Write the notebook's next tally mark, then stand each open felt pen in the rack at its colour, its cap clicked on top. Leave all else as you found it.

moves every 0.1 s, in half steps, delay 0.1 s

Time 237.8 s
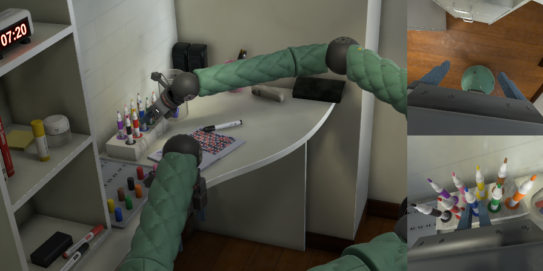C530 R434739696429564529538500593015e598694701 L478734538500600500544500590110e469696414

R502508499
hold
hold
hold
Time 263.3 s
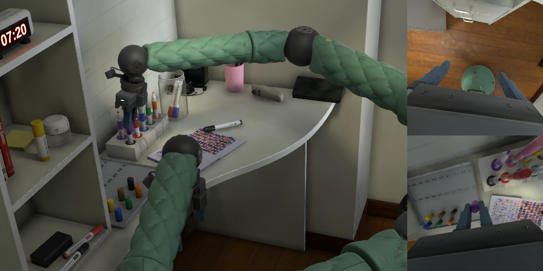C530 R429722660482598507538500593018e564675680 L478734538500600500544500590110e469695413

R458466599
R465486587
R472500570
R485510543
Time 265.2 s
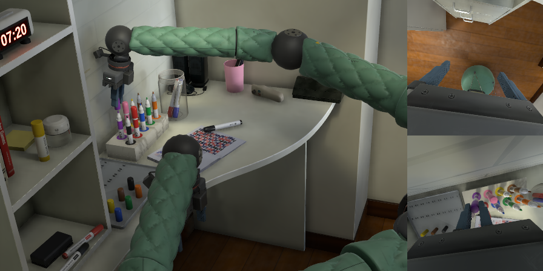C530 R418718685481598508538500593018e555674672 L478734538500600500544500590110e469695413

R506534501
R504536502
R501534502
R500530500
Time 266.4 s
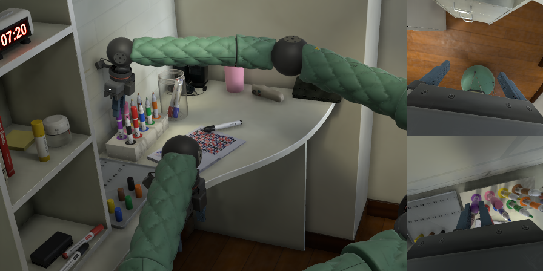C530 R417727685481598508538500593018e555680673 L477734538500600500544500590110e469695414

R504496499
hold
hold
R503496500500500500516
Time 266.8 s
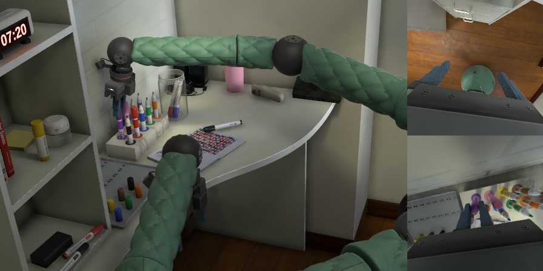C530 R418727685481598508538500593018e555680673 L478734538500600500544500590110e469695413

hold
hold
hold
R503492500
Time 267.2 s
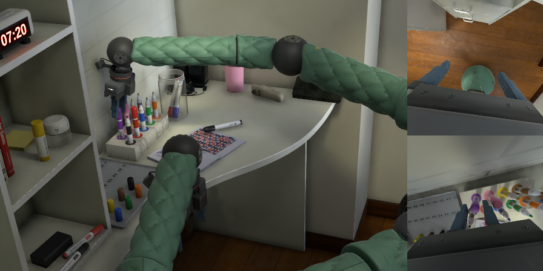C530 R418726685481598508538500593034e555680673 L478734538500600500544500590110e469695413

R503482500
R505468494e481488481
R510454480
R517452455
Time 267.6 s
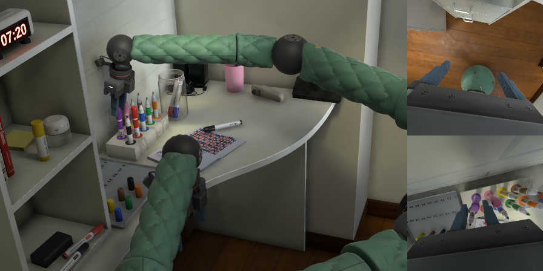C530 R418724685481598508538500593034e555678673 L478734538500600500544500590110e469695413

R524468431
R528490413
R531506403
R533516399e500510503
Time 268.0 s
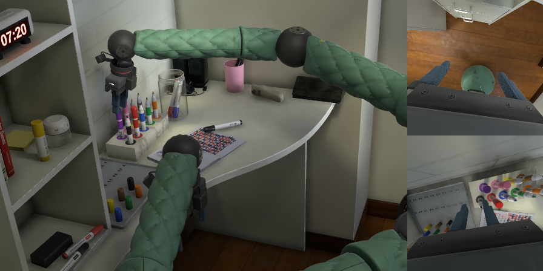C530 R422717672481598508538500593034e559674676 L478734537500600500544500590110e469695413

R532522398e500508500
R530528402
R530532404
R530542404
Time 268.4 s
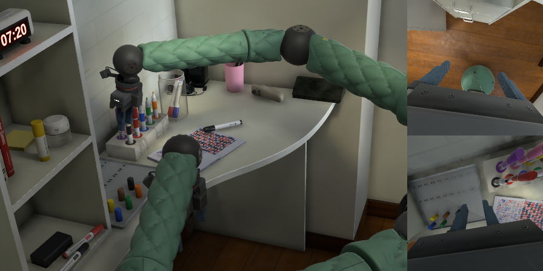C530 R427722651481598508538500593034e561674678 L478734537500600500544500590110e469694413

R526546410498500501500e483526490
R520556419e481526487
R513562433
R511564450
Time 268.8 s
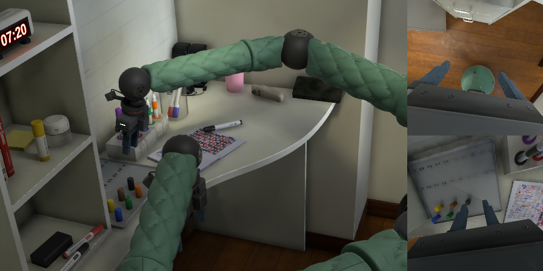C530 R432732633480598508538500593034e560677677 L478734538500600500544500590110e469694413

R504548472
R502528489
R500510497
hold
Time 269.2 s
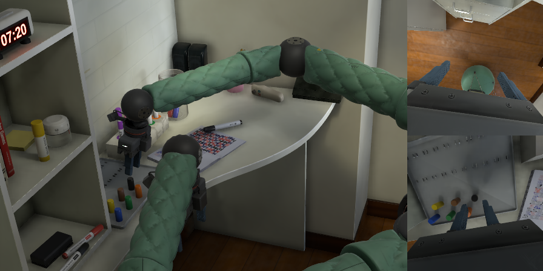C530 R433743626481598508538500593034e558683676 L478734538500600500544500590110e469695413

hold
hold
R501506502
R500516503
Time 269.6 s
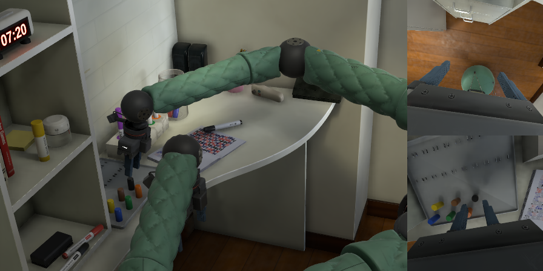C530 R433743625481598508538500593034e558683676 L478734537500600500544500590110e469695413

R497530502
R494536505e483524487
R494538505
R495534504
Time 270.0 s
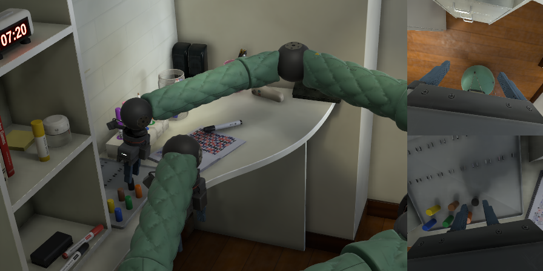C530 R431750626481598507538500593034e557686676 L478734538500600500544500590110e469695413

R497524502
R500512503
R501502502
hold
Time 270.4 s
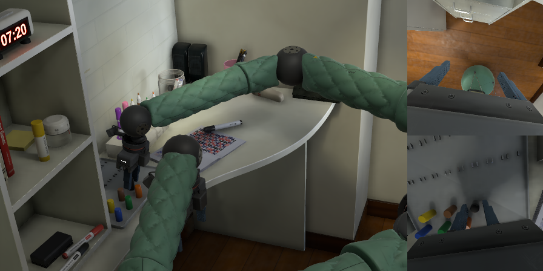C530 R430755626481598508538500593034e556689675 L478734538500600500544500590110e469694413

hold
hold
R503496500500500500466
hold
hold
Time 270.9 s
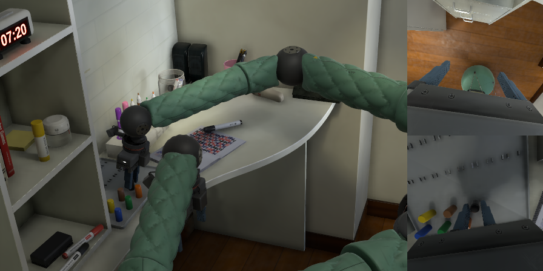C530 R431755626481598508538500593018e556689675 L478734538500600500544500590110e469694413

hold
R503490500
R501480502
R501460504
R502436513e496478495
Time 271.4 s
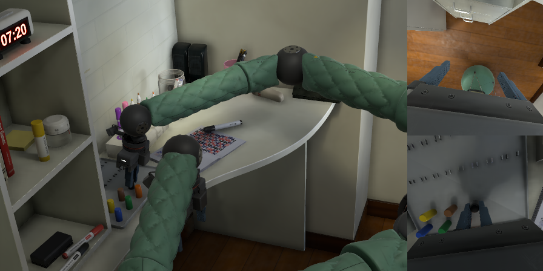C530 R430753626481598508538500593018e556688675 L478734538500600500544500590110e469694413

R500416530e500468497
R498406551e506468501
R496410570e506472501
R495416585e507478503
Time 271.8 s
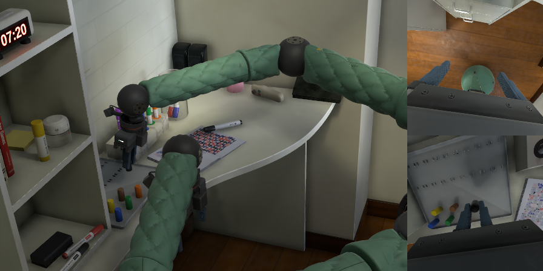C530 R430738632481598508538500593018e558681676 L478734537500600500544500590110e469694413

R494424594e503482500
R496432600e503484500
R495438605e502488499
R495448605e494494495
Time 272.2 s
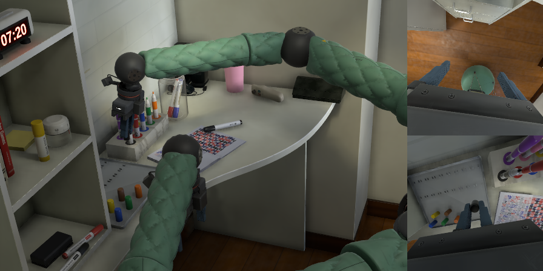C530 R428723651481598507538500593018e562675678 L478734538500600500544500590110e469694413

R493462599e489500491
R493484586e486510491
R495500565e486516491
R500510537e486516491
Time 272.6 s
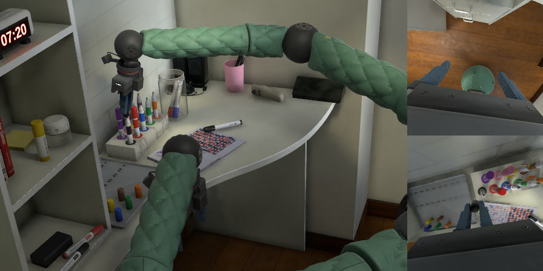C530 R426716670481598507538501593018e563673679 L478734538500600500544500590110e469694413

R502508513
R502502503
hold
hold
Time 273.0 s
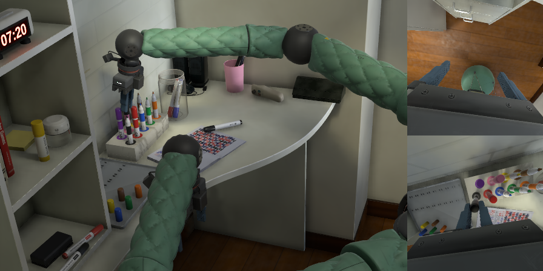C530 R426718676481598508538500593018e564674679 L478734538500600500544500590110e469695413

hold
R503506500
R503514500
R503526500
R503532500
